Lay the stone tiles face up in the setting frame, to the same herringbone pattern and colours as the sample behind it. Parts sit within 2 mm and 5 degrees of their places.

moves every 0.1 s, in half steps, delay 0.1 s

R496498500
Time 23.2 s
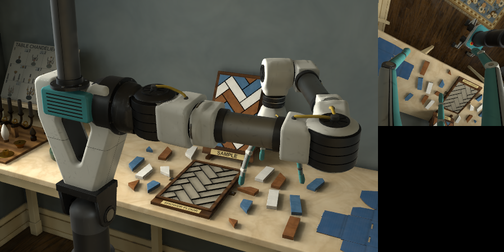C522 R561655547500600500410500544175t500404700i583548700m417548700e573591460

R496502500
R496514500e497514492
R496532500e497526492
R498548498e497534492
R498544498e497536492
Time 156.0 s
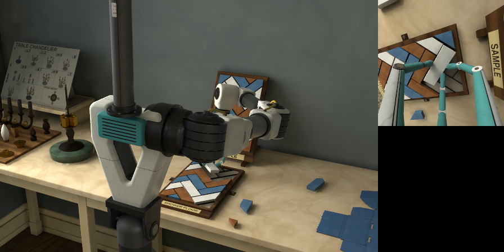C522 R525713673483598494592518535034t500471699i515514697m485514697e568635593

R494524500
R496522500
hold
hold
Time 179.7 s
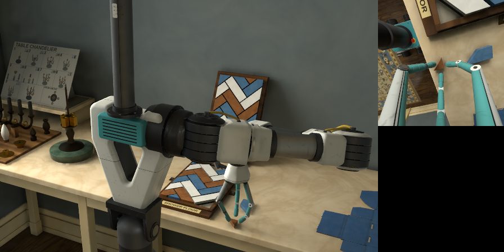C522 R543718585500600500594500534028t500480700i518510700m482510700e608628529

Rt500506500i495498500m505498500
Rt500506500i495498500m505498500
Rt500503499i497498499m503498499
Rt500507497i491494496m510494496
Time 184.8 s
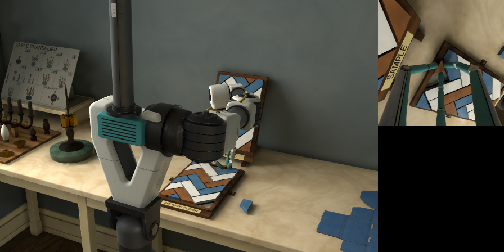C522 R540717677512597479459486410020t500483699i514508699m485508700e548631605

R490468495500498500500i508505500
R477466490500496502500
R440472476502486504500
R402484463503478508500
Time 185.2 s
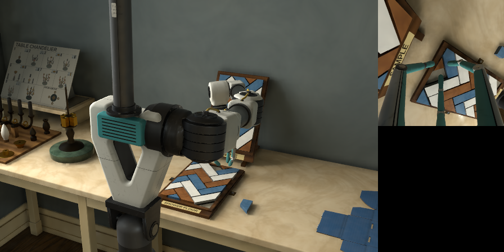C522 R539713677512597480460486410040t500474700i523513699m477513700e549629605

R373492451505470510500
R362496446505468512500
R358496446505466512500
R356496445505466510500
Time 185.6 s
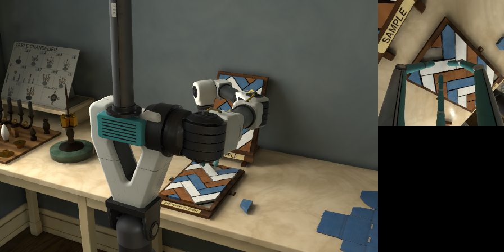C522 R521711671510598484474487404041t500473700i524514699m476513700e554629603

R354496445507466511500
R354498445507466511500
R356498445507466511500
R356498443505466508500
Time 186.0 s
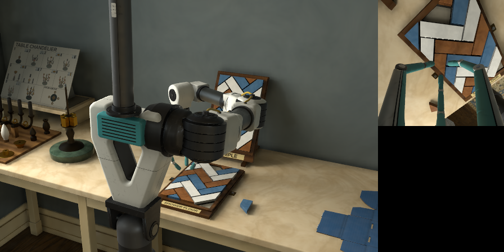C522 R500711663507599489492490401041t500473700i524514699m476513700e551631603

R356498445507466509500
R356502445507466509500
R358514446507466509500
R362528446508468507500
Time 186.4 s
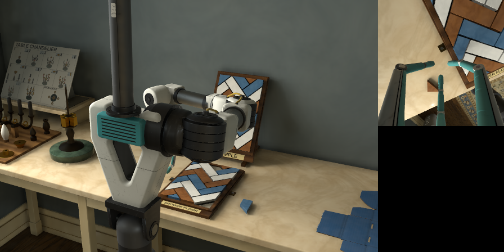C522 R473711654503600495514495401041t500473700i524514699m476513700e543633606

R385536456508474507500
R416534468506480504500
R453522483
R477512490
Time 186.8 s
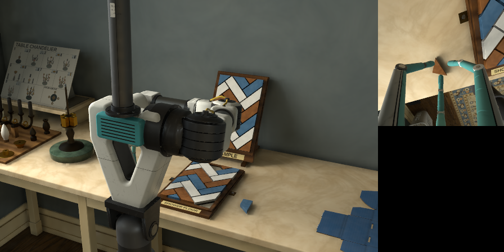C522 R453716647501600500530499405041t500473700i524514699m476513700e532637608

hold
hold
hold
hold
hold
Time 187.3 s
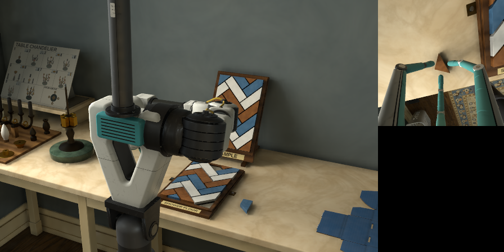C522 R450718646500600500532500405041t500473700i524514699m476513700e530638608

R500498500
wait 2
R500512500t500506500i496498500m505497500
R500524502t500511500i491495500m510494500
R498524502t500512500i490494500m511494500
Rt500500499i491495500m505497500
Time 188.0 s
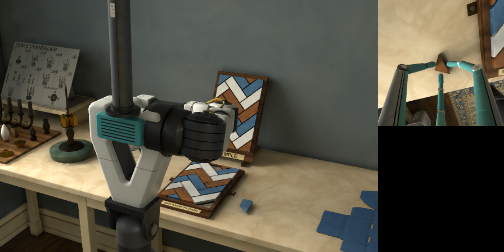C522 R450720646500600500532500405030t500480700i519511699m481510700e530639608

Rt500503498i495497498m506497497
Rt500508497i489494495m512494495
Rt500514496i483491493m519492493
Ri482490493m518492493
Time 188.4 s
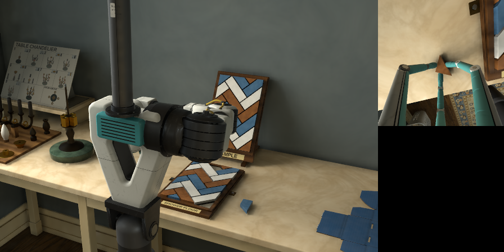C522 R450721647500600500532500405025t500483699i518510699m483508699e530639608

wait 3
R500498498
R500492498
R500484498
R504462494502494500500
R517444487502484500500
R552440470506454502500t500511497m518493494
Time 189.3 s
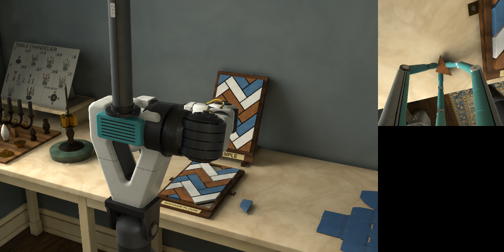C522 R450719647500600500533500406024t500483699i518510699m484508699e530638608

R590448450508424503500
R617466434510402503500
R630482425512392501500
R632494421514390499500
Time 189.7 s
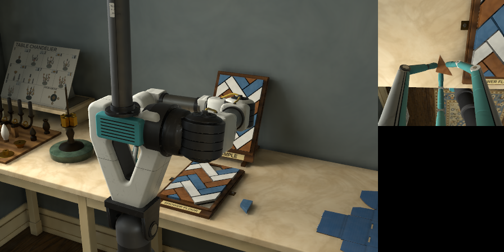C522 R462711640498600504564505423024t500483699i518510699m484509699e547633605

R632498421514388497500
R630498421514388495500
R630498423517386493500
R630498423517388491500
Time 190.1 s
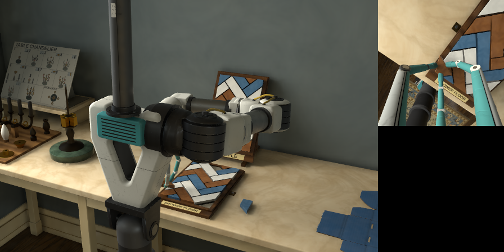C522 R484710628494599511597509477024t500483699i518510699m484509699e572629591

R630498423519388491500
R630504423521388489500
R626510425521392487500
R601512439517410487500e576474359
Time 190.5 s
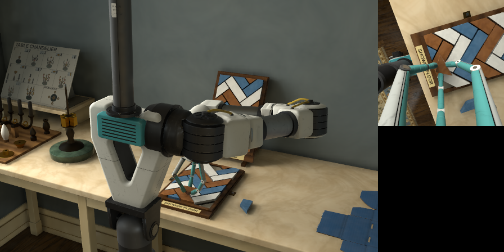C522 R506710615489598517591503541024t500483699i518510699m484509699e594624568

R571510455513434489500
R538506477507462492500
hold
Ri481491493m518494494
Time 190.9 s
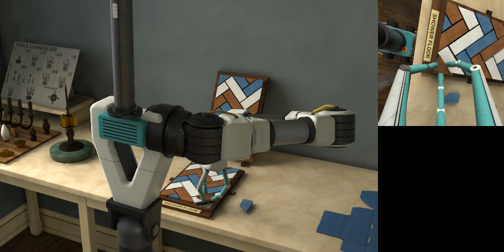C522 R521712607487597521566493575024t500483699i518510699m484509699e604621549

hold
hold
R494506496500502502500
R492512495500504502500
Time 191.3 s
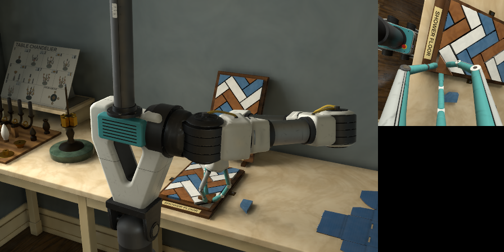C522 R521712607487597520564492577024t500484699i518510699m484509699e604620548

R492516495
R494516498
R496516498
R496516498
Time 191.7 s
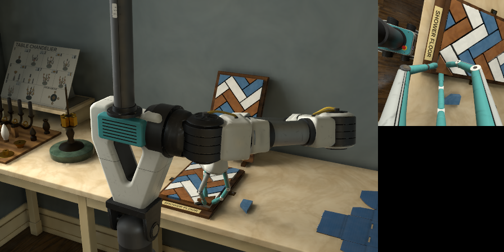C522 R520715606487597520565493576024t500484699i518510699m484509699e604622548

hold
hold
hold
Rt500507498i485493495m514495496
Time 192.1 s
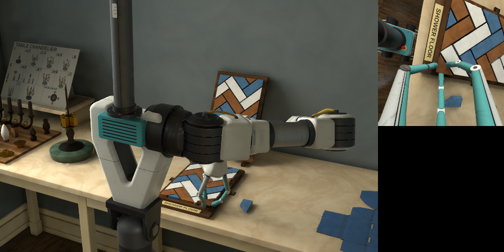C522 R520717606487597520565493575024t500484699i518511699m485510699e603623548

R498498500t500502500i495498499m505498499
Rt500499500i501500500m499500500
Rt500499500i501501500m499501500
Rt500498500i501501500m498501500
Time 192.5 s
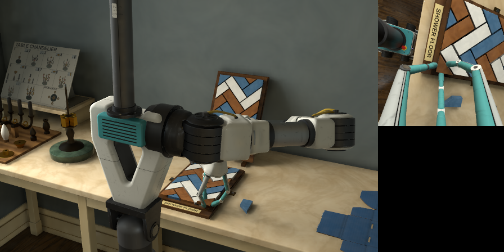C522 R520717606487597520565493576027t500482699i520511700m484510699e603623548

R498494500t500498500m497502500
R498488498t500494500i504502500m493504501
R498478498t500488500i509505499m489506500
R502470500500502500500t500484500i512507499m487507500
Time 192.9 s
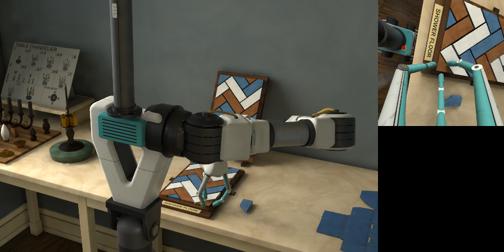C522 R520716606487597520565493575037t500477699i523513700m479513700e604623548

R514464505496504500500t500487501i510506500m489506500
R543472513490514497500t500493500i505503500
R575482521484524495500t500497500
R596494525478532492500
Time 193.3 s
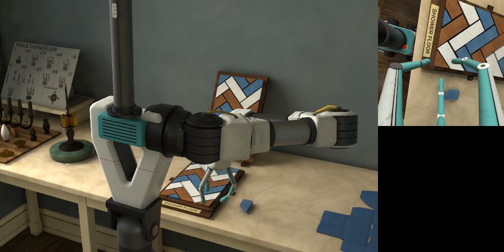C522 R525711607488598518569495573065t500461699i534520699m466520700e604620547

R606502528476536492500
R610516530477538490500
R608530528479536488500e500502498
R589536522483530489500e500500504
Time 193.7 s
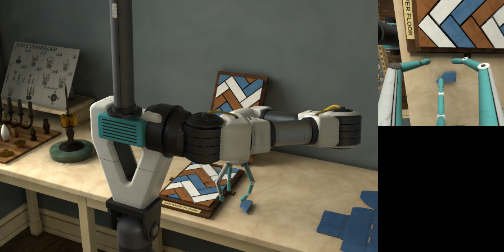C522 R543713611495600506582501557066t500461699i534520699m466520700e605619543

R563530517489522491500
R535518509
hold
hold
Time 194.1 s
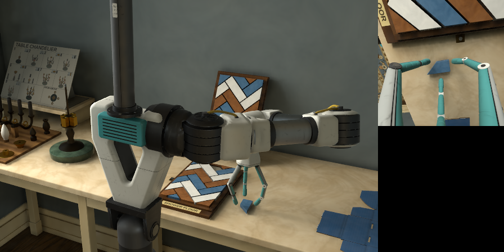C522 R554718613499600500588501547066t500461699i534520699m466520700e605619545

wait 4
R496498500
R494498500
hold
hold
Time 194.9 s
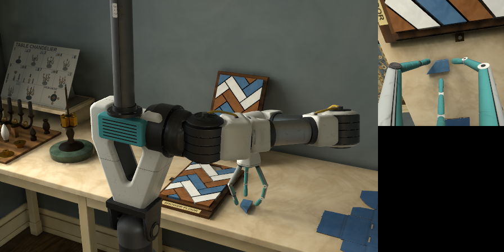C522 R555718613500600500588500547066t500461699i534520699m466520700e605619545

hold
R498510498t500503500i498499500m502498500
R498522498500502500500t500508500i493496500m507495500
R498522498t500512500i490494500m510494500
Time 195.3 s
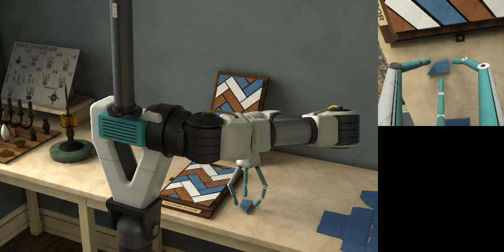C522 R554719613500600500588500547063t500463699i533519699m467519700e605620545

R496512498t500512500i490494500m511494500
Rt500512500i495497500m511494500
Rt500501499m502499499
Rt500505498i491494497m507495497
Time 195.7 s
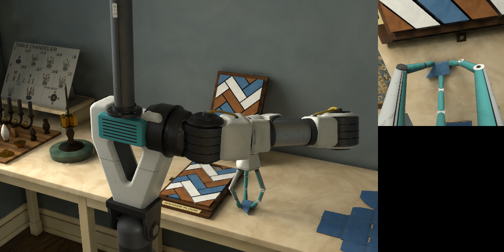C522 R554721613500600500589500546041t500475700i525515700m478513700e605621545

Rt500508497i486491496m511492496
Ri488492496m511494496
Rt500511497i487492496m512493496
Rt500512497i486490496m514492496
Ri485490495m514492495
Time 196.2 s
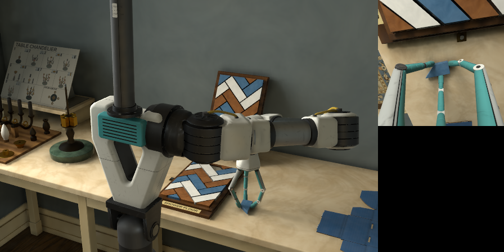C522 R554721613500600500589500546039t500474699i523514699m479512699e605621545

hold
Rm514491495
hold
R498496500
R498490500
R498480500
R496460504500506500500
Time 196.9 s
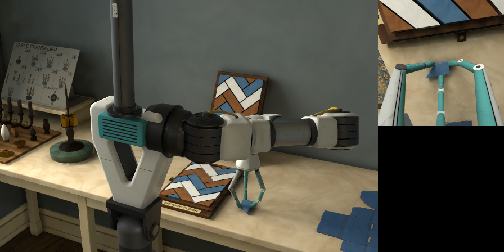C522 R554721613500600500589500546039t500474699i523514699m479512699e605621545

R491444513498516500500
R483440541496544500500t500512496i485489495
R473448570492572499500
R465466592490594499500
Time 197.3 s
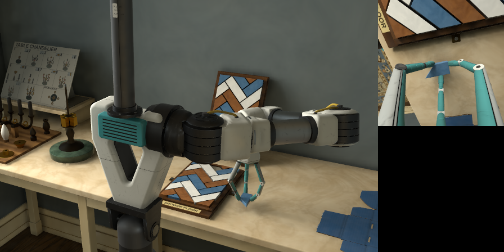C522 R554714616499600500593501538039t500474699i524514699m479512699e604618547

R461482601490604499500e455498597
R460492603490608497500
R460496603490610495500
R460496603490610493500
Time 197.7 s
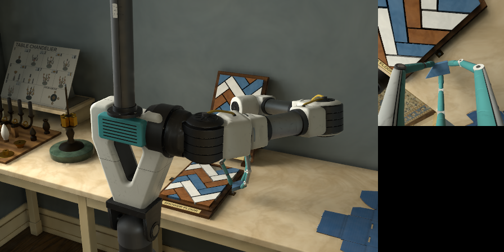C522 R548710631498600494598501482039t500474698i524513699m479512699e597618563

R461498601488610493500
R461498601489610491500
R460498603489610489500
R460498603487610487500
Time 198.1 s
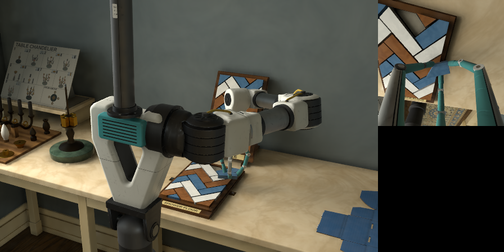C522 R542710648496599488569495427039t500474698i524513699m479512699e586620580

R460500603487610487500
R461504601487610485500t500512497i485488495m513491496
R461508599487604485500
R468508580489586485500
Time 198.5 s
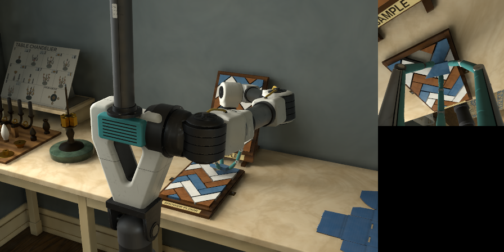C522 R536710666493598483512484402039t500474698i524513699m479512699e569623595

R476504556493562489500
R488502531497536492500
hold
R498498504502506498500
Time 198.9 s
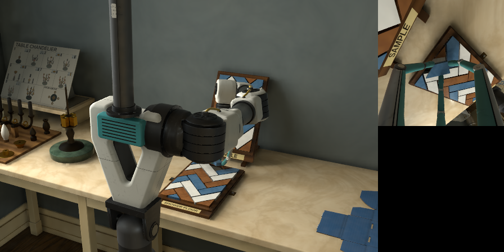C522 R532712677492598480470478407039t500474698i524513699m479512699e552626604

hold
Rm512490496
hold
R498500496500504498500
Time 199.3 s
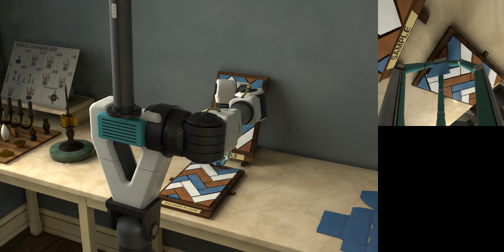C522 R532712678492598481468479408039t500474698i524513699m479512699e552626604

R500506496496510496500
R502512496496512496500
R500516496
R498516498
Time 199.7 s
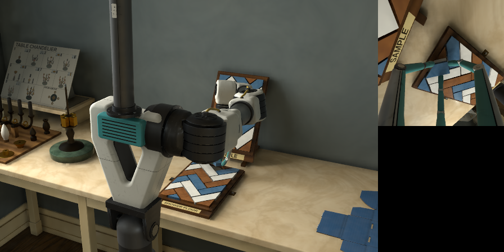C522 R532713677493598480464479409039t500474698i524513699m479512699e551627604

R498514498
R498512498500502500500
hold
hold
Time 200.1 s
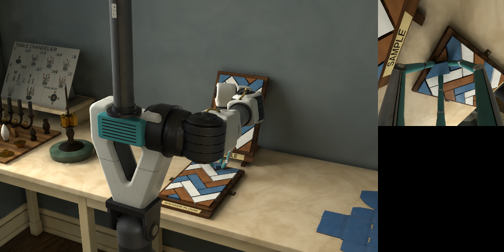C522 R532716677493598480462478410039t500474698i524513699m479512699e550628605

hold
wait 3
R498498496
hold
hold
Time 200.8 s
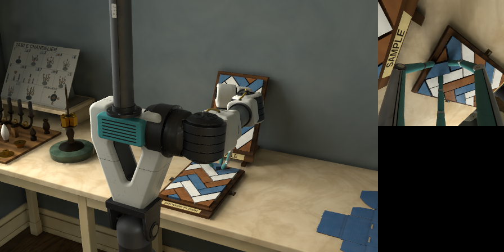C522 R532716677493598480462478410039t500474698i524513699m479512699e550629605

hold
Rt500509498i489491496m509493497
R498496498t500503499i496497499m503498499
Rt500499500i501500500m499500500
Rt500499500i501501500m499501500
R496496498t500498500i502501500m499501500
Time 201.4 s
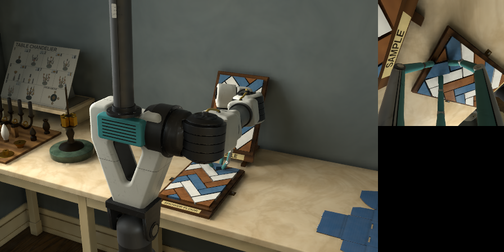C522 R533716677493598480461478410042t500472698i525514699m477513699e550628604

R496494498t500498500i502501500m498501500
R496486498t500494500i505503500m494503500
R498478496t500494500i505503500m492504500
R501462490t500495501m494504500
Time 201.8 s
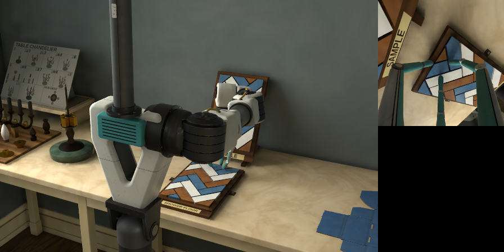C522 R532715677493598480461478410051t500467698i529516699m473515699e550628604

R505450480502500498500i502502500
R519434457506500496500
R531424430510500497500
R543420405514500495500e639434414
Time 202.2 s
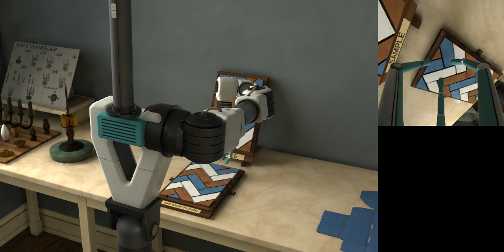C522 R534707673494598482461481410059t500464699i531518699m469518699e557623602

R552424385516500495500e642430390
R555440374518500495500t500499500e635444377
R558462368518500495500
R551482377516500495500
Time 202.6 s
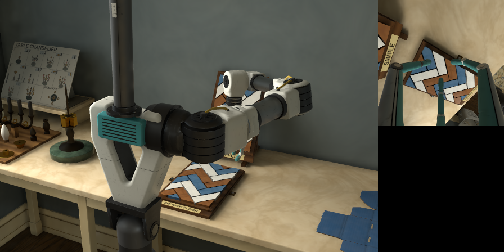C522 R544696656498600493461492408060t500464699i532518699m469518699e581612584

R539492405512500497500
R523496435506498496500
R508498467502498498500
hold
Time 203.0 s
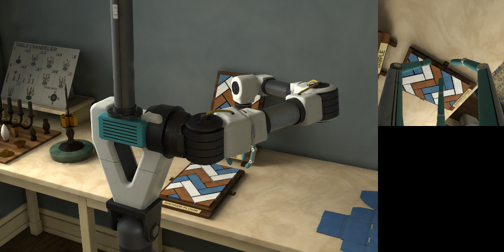C522 R551695641500600500461500408060t500463699i532518699m469518699e595609566

hold
hold
R498498500
hold
hold
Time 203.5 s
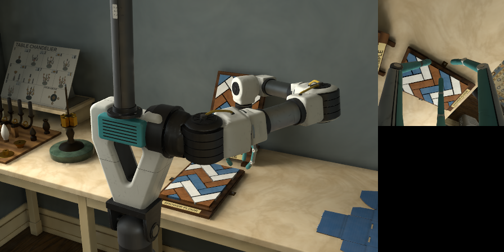C522 R551695640500600500461500408060t500463699i532518699m469518699e596608565

hold
R498498500
hold
hold
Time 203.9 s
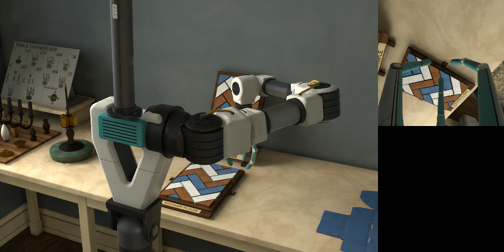C522 R551695640500600500461500408060t500463699i532518699m469518699e596609565

hold
hold
hold
hold
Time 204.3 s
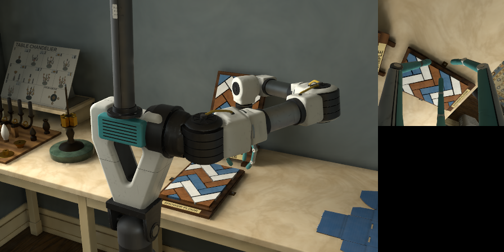C522 R551695640500600500461500408060t500463699i532518699m469518699e596609565

done
